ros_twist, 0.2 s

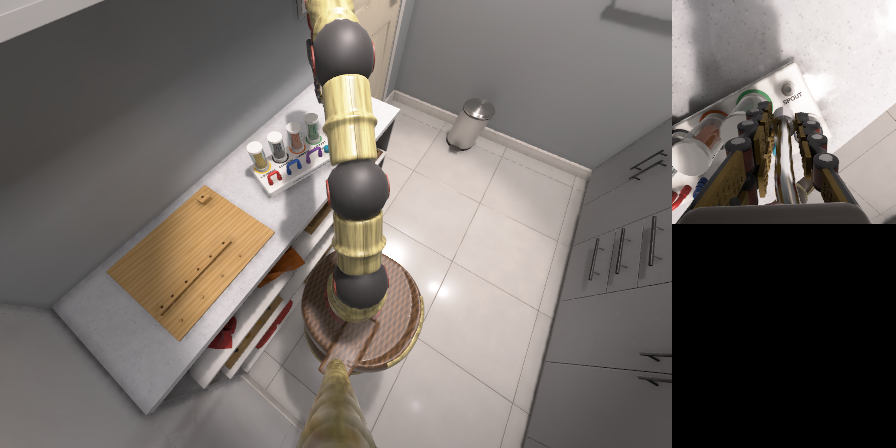R 520 -546 216, 0 1 -100, -69 -72 -1, 22. Base. Camera 12 131 795, 25 -37 -89, -83 -55 0

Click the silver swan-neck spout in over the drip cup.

twist: {linear: {x: -0.010, y: -0.027, z: -0.117}, angular: {x: -0.02, y: 0.00, z: -0.01}}
gripper: {position: 0.012}
cmd_vel: {linear: {x: 0.000, y: 0.000}, angular: {z: 0.00}}
